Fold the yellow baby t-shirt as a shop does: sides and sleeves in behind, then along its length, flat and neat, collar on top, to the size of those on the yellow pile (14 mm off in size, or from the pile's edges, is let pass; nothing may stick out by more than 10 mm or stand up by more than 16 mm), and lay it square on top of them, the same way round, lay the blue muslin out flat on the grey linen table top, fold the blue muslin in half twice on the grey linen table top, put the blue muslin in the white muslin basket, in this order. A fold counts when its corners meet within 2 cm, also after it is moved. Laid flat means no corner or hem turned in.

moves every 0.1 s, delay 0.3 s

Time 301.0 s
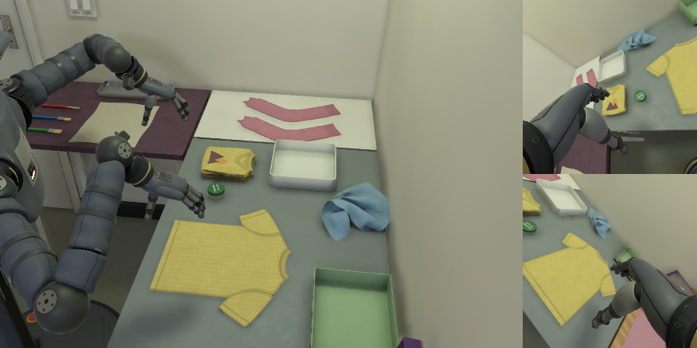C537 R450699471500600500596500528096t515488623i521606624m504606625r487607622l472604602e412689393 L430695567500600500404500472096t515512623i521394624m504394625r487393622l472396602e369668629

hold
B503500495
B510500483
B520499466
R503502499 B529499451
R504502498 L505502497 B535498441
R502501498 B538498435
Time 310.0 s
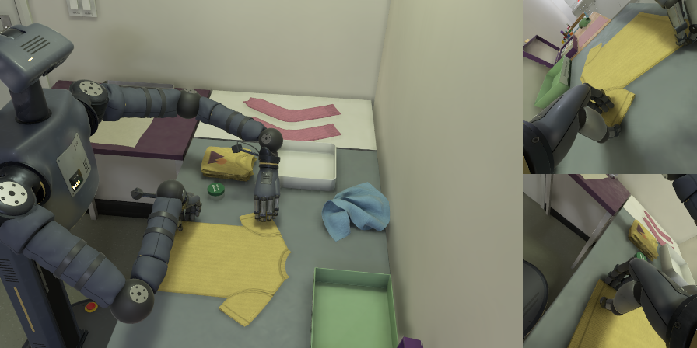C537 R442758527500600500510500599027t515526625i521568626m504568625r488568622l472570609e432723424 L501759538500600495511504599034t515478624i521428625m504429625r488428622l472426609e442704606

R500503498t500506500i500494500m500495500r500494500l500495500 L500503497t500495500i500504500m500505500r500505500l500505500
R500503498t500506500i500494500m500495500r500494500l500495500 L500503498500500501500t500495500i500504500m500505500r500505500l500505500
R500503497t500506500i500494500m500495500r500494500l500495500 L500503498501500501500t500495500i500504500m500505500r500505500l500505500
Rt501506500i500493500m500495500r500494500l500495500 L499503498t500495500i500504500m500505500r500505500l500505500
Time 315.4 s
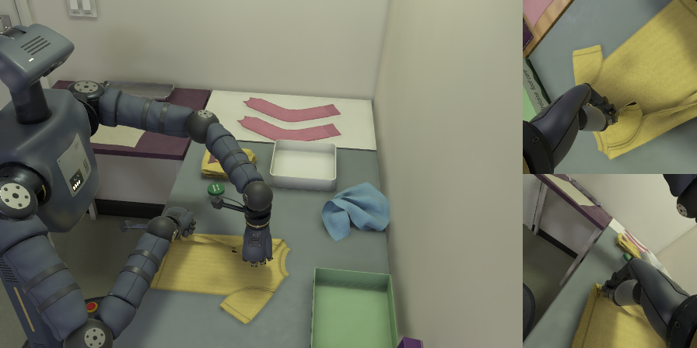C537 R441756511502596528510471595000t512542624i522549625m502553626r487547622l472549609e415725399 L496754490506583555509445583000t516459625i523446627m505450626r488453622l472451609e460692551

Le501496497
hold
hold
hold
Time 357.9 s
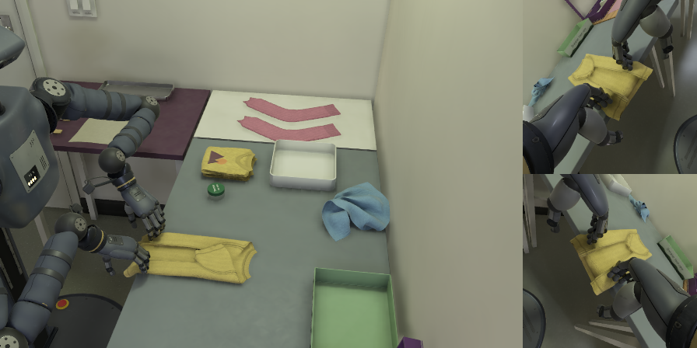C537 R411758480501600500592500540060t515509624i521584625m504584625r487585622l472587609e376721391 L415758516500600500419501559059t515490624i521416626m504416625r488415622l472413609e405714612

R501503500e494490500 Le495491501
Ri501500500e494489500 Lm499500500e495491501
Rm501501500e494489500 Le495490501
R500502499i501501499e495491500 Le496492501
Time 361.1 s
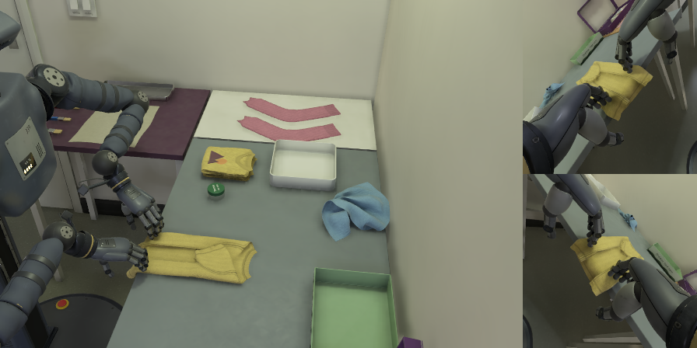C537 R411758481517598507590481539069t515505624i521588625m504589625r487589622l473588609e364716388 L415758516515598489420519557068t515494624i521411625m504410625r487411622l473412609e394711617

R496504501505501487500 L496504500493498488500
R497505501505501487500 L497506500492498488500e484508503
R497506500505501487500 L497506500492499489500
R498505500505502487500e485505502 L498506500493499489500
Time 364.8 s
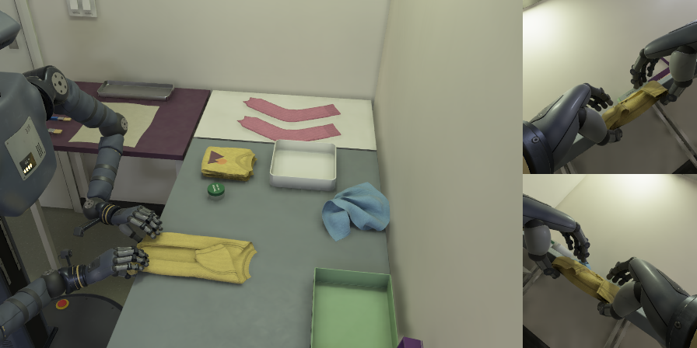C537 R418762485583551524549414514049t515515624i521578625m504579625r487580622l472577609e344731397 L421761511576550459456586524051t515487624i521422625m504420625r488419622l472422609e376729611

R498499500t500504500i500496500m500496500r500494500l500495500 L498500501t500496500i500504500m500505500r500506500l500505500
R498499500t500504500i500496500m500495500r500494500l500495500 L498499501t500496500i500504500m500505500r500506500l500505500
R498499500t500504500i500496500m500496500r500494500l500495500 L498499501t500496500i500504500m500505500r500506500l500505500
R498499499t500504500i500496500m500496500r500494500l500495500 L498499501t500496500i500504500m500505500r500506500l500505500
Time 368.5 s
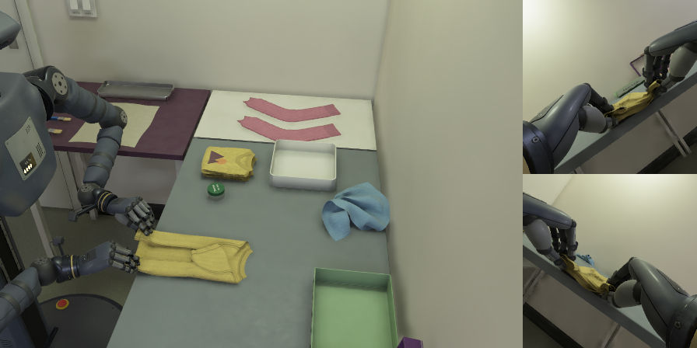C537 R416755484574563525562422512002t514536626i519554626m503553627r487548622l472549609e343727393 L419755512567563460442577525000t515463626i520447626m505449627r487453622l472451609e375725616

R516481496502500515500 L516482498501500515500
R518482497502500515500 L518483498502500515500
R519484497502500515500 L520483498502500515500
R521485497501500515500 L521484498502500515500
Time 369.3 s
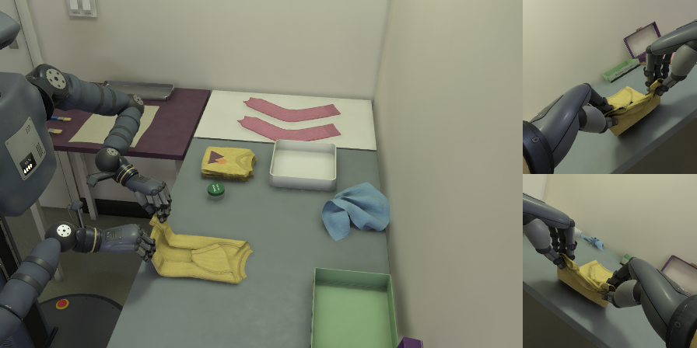C537 R428740482541587528589455509002t514536626i519553626m503553627r487548622l472549609e361719389 L432740511534587464416545528000t515463626i520447626m505449627r487453622l472451609e392713617

R525492496501500514500e525483503 L526492497502499514500
R526493496502500513500 L527493497502500513500
R527495495502501513500 L527495497501500513500e518483491
R527497495501501513500 L527497497501500513500e517485489
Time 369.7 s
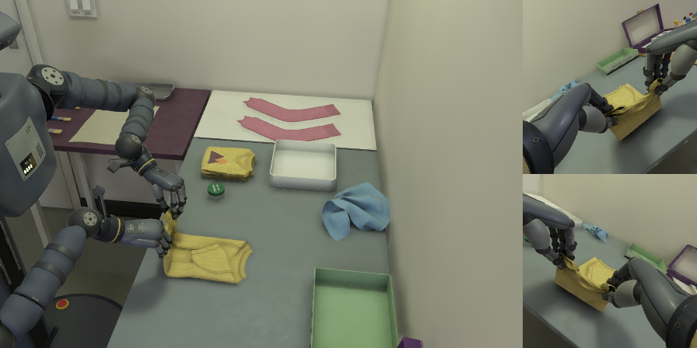C537 R438735480522593530596475509002t514536626i519553626m503553627r487548622l472549609e374711389 L441735509515593465408526529000t515463626i520447626m505449627r487453622l472451609e403705614

R526500496501500512500 L527499497502500512500e516488487
R526501495501500512500 L527501497502500512500e514491486
R526503495501501512500 L527504497501499512500e513493485
R526505496501501511500 L526505497501499511500
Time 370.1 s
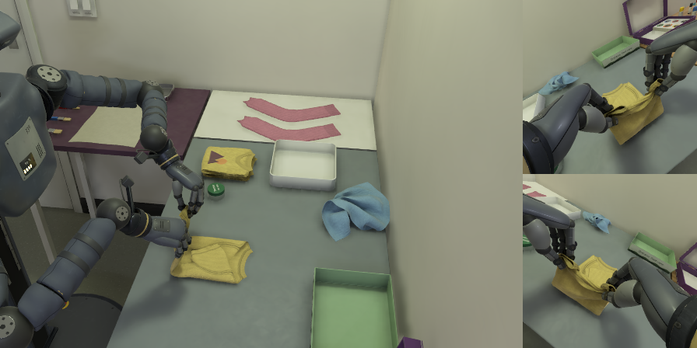C537 R449733479503595532599494508002t514536626i519553626m503553627r487548622l472549609e384705392 L452733508496594467405506529000t515463626i520447626m505449627r487453622l472451609e411698609

R525506496501500511500 L525507498502500510500
R523507495501500510500 L524508498502500510500
R522509496501500510500 L522509498501500510500
R520511496501500509500 L520510498501499510500
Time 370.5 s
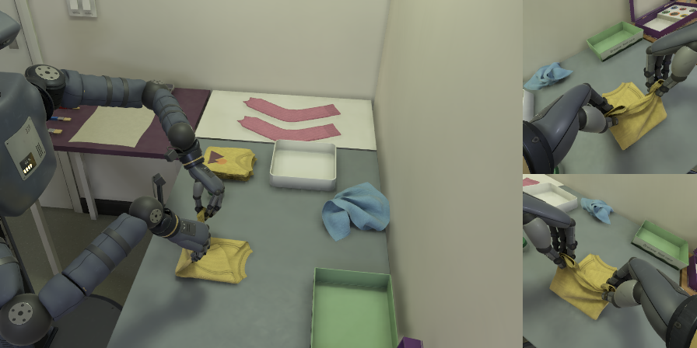C537 R460733478486593534599511508002t514536626i519553626m503553627r487548622l472549609e392702397 L463733506479593469405489529000t515463626i520447626m505449627r487453622l472451609e417695602

R519512496501501509500 L520512498501499509500
R517514497501501509500 L518514498501500508500
R516515497501500508500 L517514498501500508500
R514515497500500507500 L514514499501500507500
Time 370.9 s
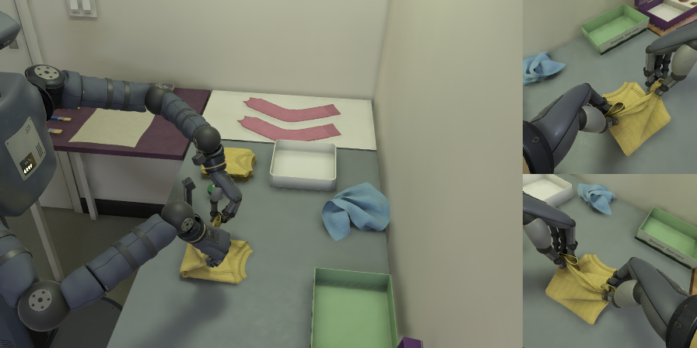C537 R469737476472589536596526509002t514536626i519553626m503553627r487548622l472549609e399700404 L473737505465589471408473529000t515463626i520447626m505449627r487453622l472451609e422694594

R512514498500500506500 L512514499501500506500
R509513498500500505500 L509514499501500505500
R507513498500500504500 L507512499501500504500
R505511499500500503500 L505511500501500503500
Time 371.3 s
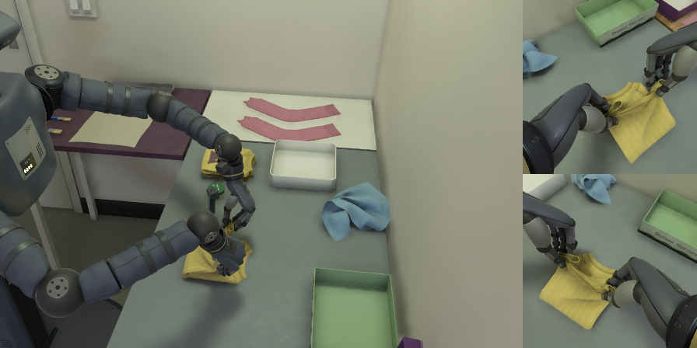C537 R476743475461584537592539509002t514536626i519553626m503553627r487548622l472549609e404700412 L480743504454584472412461529000t515463626i520447626m505449627r487453622l472451609e425695584

R503510499500500502500 L504510500501500502500
R502508499500501502500 L503508500
R502506499 L502506501500500501500
R502504500 L501505501
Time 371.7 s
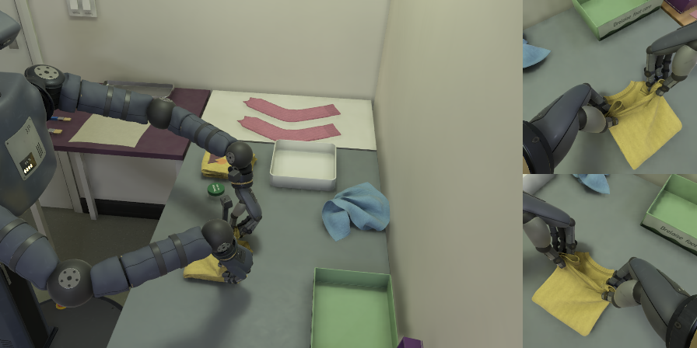C537 R479748475455581538589545510002t514536626i519553626m503553627r487548622l472549609e407701418 L483749504448581473415455528000t515463626i520447626m505449627r487453622l472451609e426696577

R501504500 L501503500
hold
hold
L500500501
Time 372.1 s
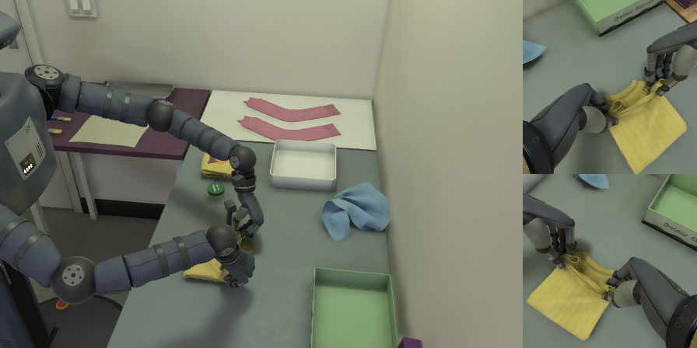C537 R480751475454580538588547509002t514536626i519553626m503553627r487548622l472549609e408701420 L484752504446580473416453528000t515463626i520447626m505449627r487453622l472451609e426697574

hold
R499499499
R498496499 L498496501
R496493500 L495492501
R494493501 L493492501
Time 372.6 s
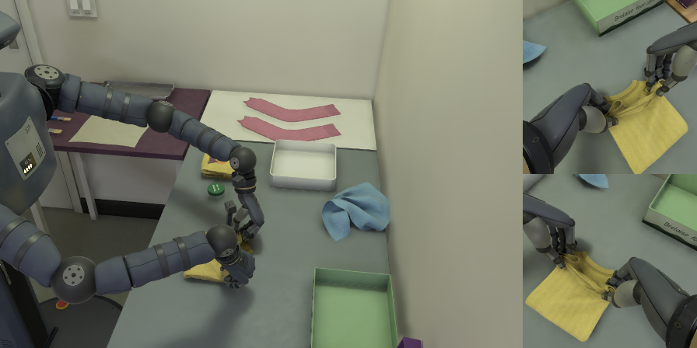C537 R480752475454580538588546509002t514536626i519553626m503553627r487548622l472549609e408701420 L484752504447580473416454528000t515463626i520447626m505449627r487453622l472451609e426697574

R492495501 L491495501
R493500500 L491500501
R495504500 L493504501
R498507500 L497507501500500501500
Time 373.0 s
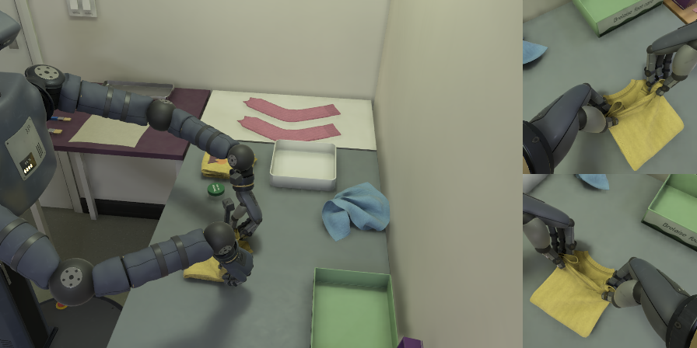C537 R478750475454580538588546509002t514536626i519553626m503553627r487548622l472549609e407701418 L482750504447580473416454528000t515463626i520447626m505449627r487453622l472451609e426697576

R501508499 L501508501
R502505500 Le501498499
L500501500
hold
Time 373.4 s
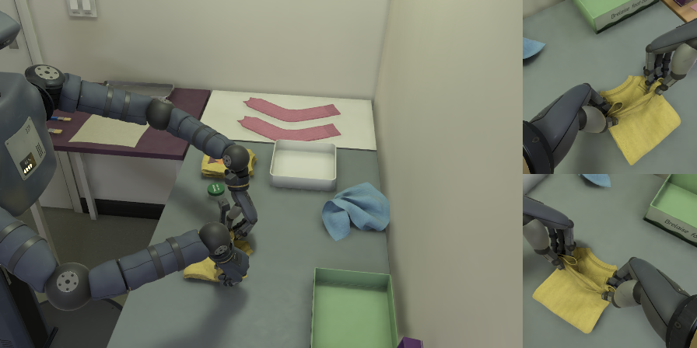C537 R476751475454580538588546509002t514536626i519553626m503553627r487548622l472549609e405703417 L479751504446580473416453528000t515463626i520447626m505449627r487453622l472451609e425698579

hold
R499498499e501496497 L500498500500500499500
R499496499500499499500 L500496500
R499494500500499498500 L499494500500500498500
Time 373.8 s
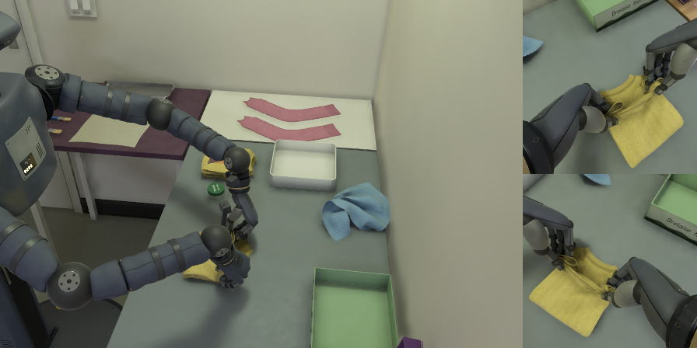C537 R477752475454580538588546509002t514536626i519553626m503553627r487548622l472549609e406703417 L480753504446580473416453528000t515463626i520447626m505449627r487453622l472451609e425698578

R498492501500500497500 L498492501500500497500
R496490500499501497500 L497489501499500496500
R495488500499500496500 L496487501499500496500
R494486501500500495500 L494486501500500495500
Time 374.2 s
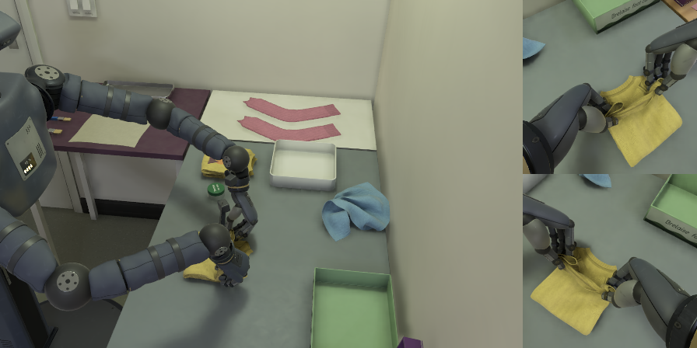C537 R476751475455581538589545510002t514536626i519553626m503553627r487548622l472549609e405702416 L480751504448581473415455528000t515463626i520447626m505449627r487453622l472451609e425697580

R492485501500500495500 L493485501499500495500
R489483501499500494500 L491483502499500494500
R487481501499500492500 L488481502499500492500
R483480502499500491500 L483480502499500491500
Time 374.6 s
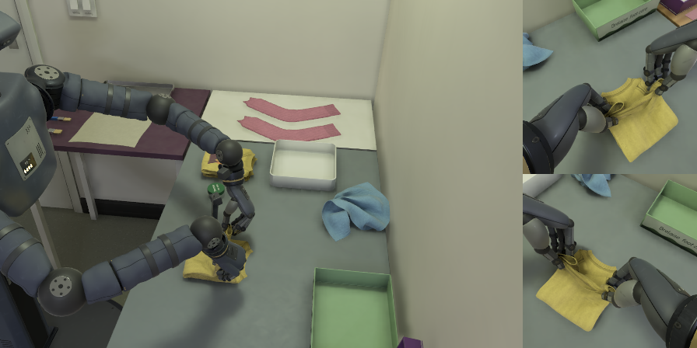C537 R475746475460584537592539509002t514536626i519553626m503553627r487548622l472549609e403701411 L478746504453584473412461528000t515463626i520447626m505449627r487453622l472451609e424696585

R480480502499499491500 L480480502499500491500
R477482502499499491500 L478481503499500491500
R476484502499500491500 L476484503499500491500
R476488502500500491500 L476489503499501491500e491496519
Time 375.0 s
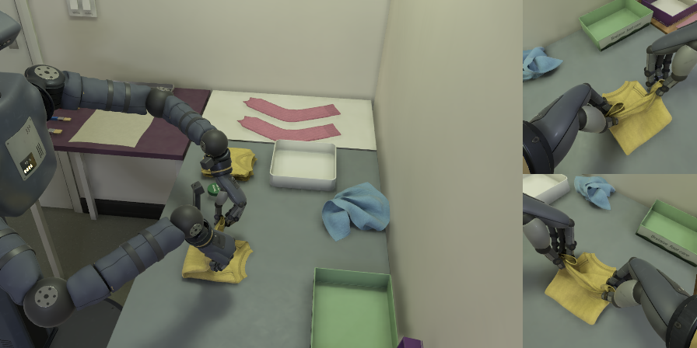C537 R469738476471589536596528508002t514536626i519553626m503553627r487548622l472549609e399701404 L473738505464589471408472528000t515463626i520447626m505449627r487453622l472451609e422694593

R476493503500500492500 L476493503499501492500
R475496503499500492500 L475496503499500492500
R475496502499500492500 L474497503499500492500
R476497502499499492500e486500488 L476497503499500492500
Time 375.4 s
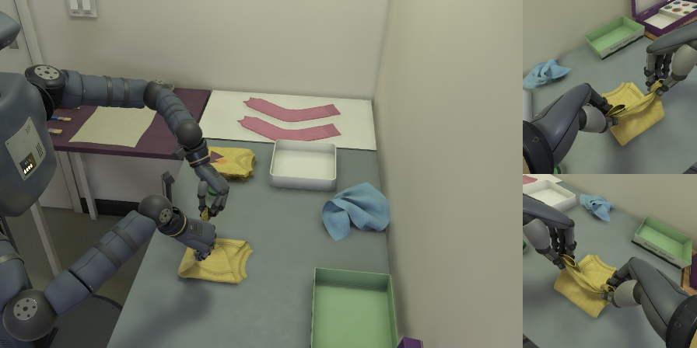C537 R460731477484592535599514508002t515536626i519553626m503553627r487548622l472549609e392700397 L463731506477593470405486529000t515463626i520447626m505449627r487453622l472451609e418693602

R480498502499499493500 L480498503499500493500
R488499501499500496500 L488499502500500496500
hold
R506502499501500503500 L506502499500501504500
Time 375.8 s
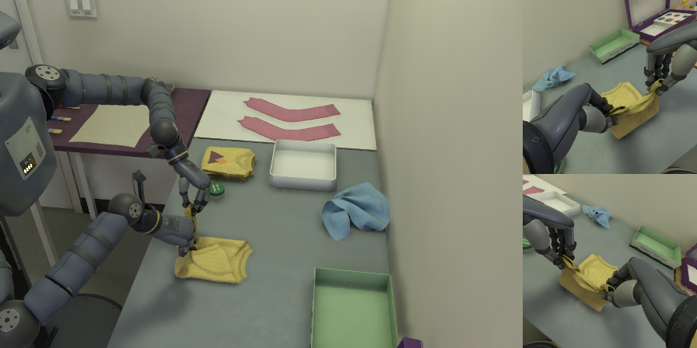C537 R449730478496594534600501508002t515536626i519554626m503553627r487548622l472549609e386701391 L453730507489594468404499529000t515463626i520447626m505449627r487453622l472451609e414694608

R514504498501500508500 L514504498501501508500
R520506498501500510500 L521506498501500509500
R524507497501500510500 L524507498501500510500
R524508497501500510500 L524508498501500510500
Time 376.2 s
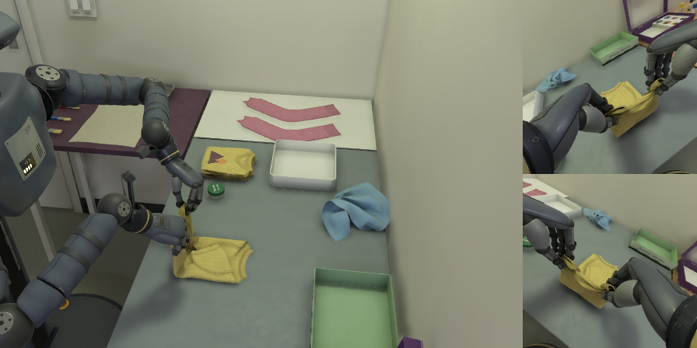C537 R447730478498594534600499508002t515537626i519554626m503553627r487548622l472549609e384702390 L450730507491594468404500529000t515463626i520447626m505449627r487453622l472451609e413695608

R523509497501500510500 L523509498501500510500e510496486
R523512497501500510500 L523512498501500510500e511497483
R523514497501500510500 L523514498502500511500
R522517497501500511500 L523517498502500511500
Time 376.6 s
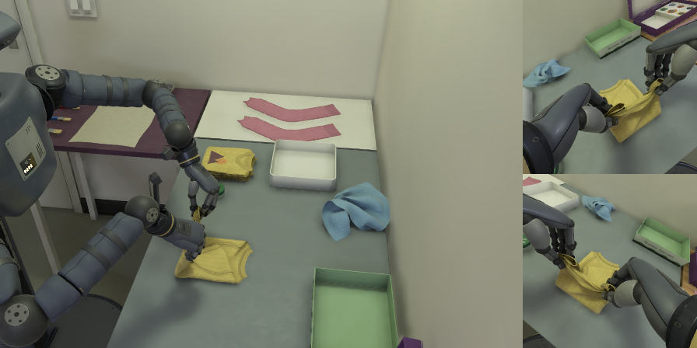C537 R456733477483592535599515508002t515536626i519554626m503553627r487548622l472549609e391701395 L460733506477592470405486529000t515463626i520447626m505449627r487453622l472451609e417694603

R521519497501500511500 L522518498501499510500
R518518498501500509500 L518518498501499509500
R514517498500500507500 L515516499501500508500
R511515498500500506500 L512514499501500506500
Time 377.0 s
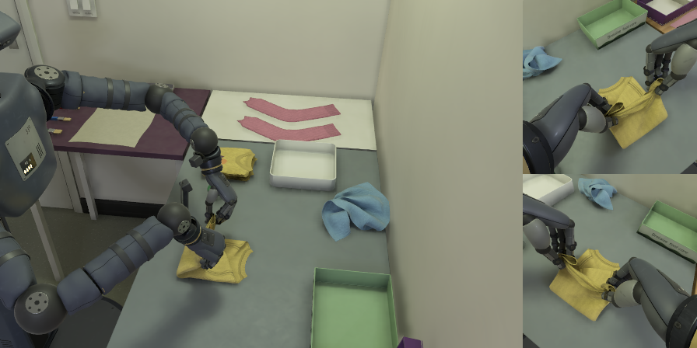C537 R466739476468588537595530509002t515536626i519554626m503553627r487548622l472549609e398701403 L469739505461588472409469529000t515463626i520447626m505449627r487453622l472451609e422694594

R509513499500500504500 L509513499500500503500
R507511499500500503500 L507512500500500502500
R505510499500500502500 L506510500501500502500
R504508499500500502500 L504508500501500502500
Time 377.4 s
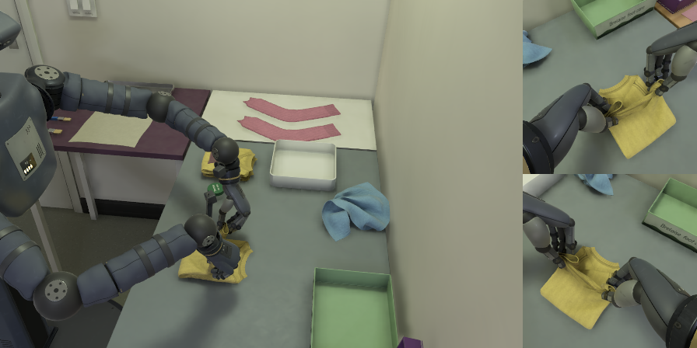C537 R472746476458582538590542510002t515536626i519553626m503553627r487548622l472549609e403702411 L476746505451583473414458528000t515463626i520447626m505449627r487453622l472451609e424696585

R503507499 L503507500500500502500
R502505500500500501500 L502505500
R501503499 L501503500500500501500
R501501499
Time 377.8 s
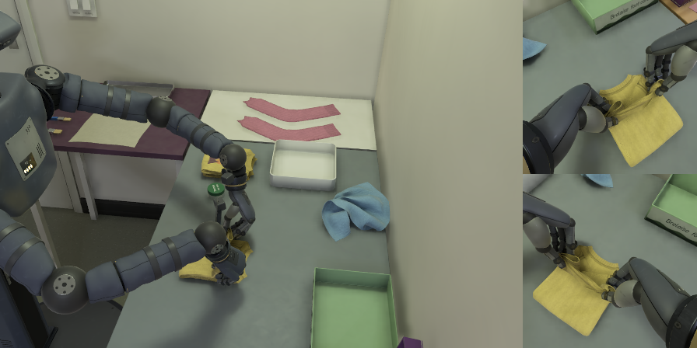C537 R474751475454580538588546510002t515536626i519553626m503553627r487548622l472549609e405702415 L478751504448581473415455528000t515463626i520447626m505449627r487453622l472451609e425697581

hold
hold
hold
hold
